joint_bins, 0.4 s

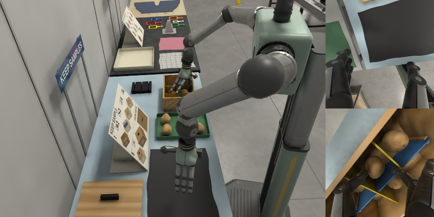R joints 73 62 -104 90 -52 -1 58, 498 -367 74, 8 19 -98, 51 84 20, 54, tips 0 -37 145, 23 102 130, 0 35 147, -23 102 130. L joints -21 120 -10 127 -47 4 -138, 348 438 230, 0 0 -100, 0 -100 0, 126, tips 0 76 145, 23 -74 147, 0 -74 147, -23 -74 147. Torso joints 889. Base. Camera 241 1103 1052, 22 -77 -60, -97 -23 -5

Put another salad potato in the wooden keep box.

140 137 135 143 111 128 134 112 128 127 129 128 129 127 128 129 128 128 128 128 128 128 128 128 128 128 128 255 128 128 128 128 128 128 128 128 128 128 128 128 128 128 128 128
